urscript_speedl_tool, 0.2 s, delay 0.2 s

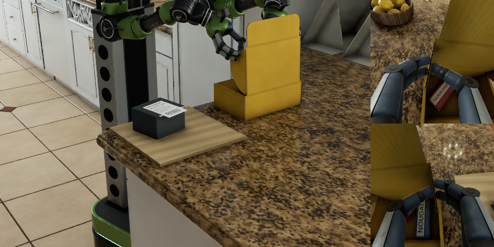R 153 517 1725, 49 59 -64, -82 5 -58, 0, tips 0 -5 140, 12 10 144, -12 12 143. L 340 518 1849, 40 59 -71, -85 -5 -52, 0, tips 0 4 139, 12 -10 143, -12 -13 143. Base. Camera 1651, -1 40 92, 100 2 0

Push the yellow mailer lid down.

speedl(in_tool([0.000, 0.000, 0.000, 0.00, 0.00, 0.00]), a=5) # right
rq_move(255) # right
set_thumb([0.000, 0.007, -0.001]) # right
set_index([0.000, -0.016, -0.008]) # right
set_middle([0.000, 0.000, 0.006]) # right
speedl(in_tool([0.000, 0.000, 0.000, 0.00, 0.00, 0.00]), a=5) # left
rq_move(255) # left
set_thumb([0.000, -0.007, -0.004]) # left
set_index([0.000, 0.013, -0.005]) # left
set_middle([0.000, 0.000, 0.000]) # left
set_base([0.000, 0.000, 0.00])
